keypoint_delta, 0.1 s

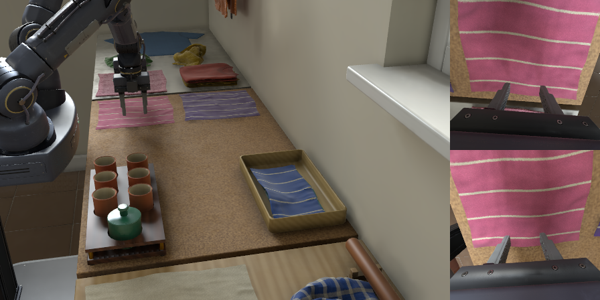R -301 632 1535, 0 100 -1, 98 0 19, 56. L -337 632 1716, 0 100 -1, -98 0 -19, 56. Base. Camera 676, -1 45 89, 100 1 0

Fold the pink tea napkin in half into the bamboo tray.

R500519500500500500500500500 L500519500500500500500500500 B500500500
